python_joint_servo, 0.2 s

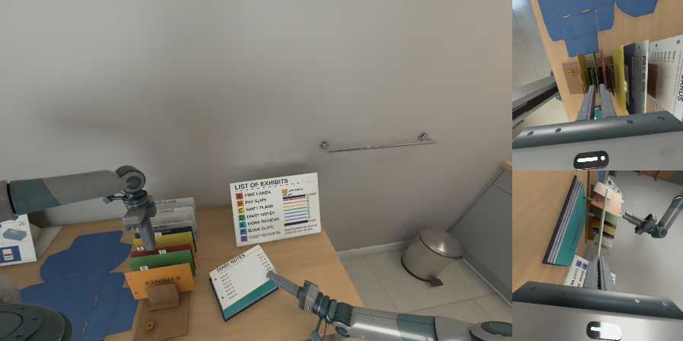R joints 52 22 -118 79 -123 -39 -100, 500 116 110, 20 98 -6, -9 8 99, 3. L joints 46 83 -66 107 89 -80 -37, 402 531 218, -18 -11 -98, 84 50 -21, 12. Torso joints 911. Base. Camera 138 35 852, 75 29 -59, 36 -93 0
right.servo_j([0.914, 0.377, -2.056, 1.383, -2.139, -0.674, -1.741])
right.gripper.move(0.003)
left.servo_j([0.803, 1.442, -1.147, 1.865, 1.554, -1.396, -0.649])
left.gripper.move(0.012)
torso.move(0.911)
base.move(0.000, 0.000, 0.000)

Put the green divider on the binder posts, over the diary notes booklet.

right.servo_j([0.905, 0.370, -2.059, 1.362, -2.143, -0.684, -1.734])
right.gripper.move(0.000)
left.servo_j([0.801, 1.442, -1.148, 1.869, 1.546, -1.392, -0.640])
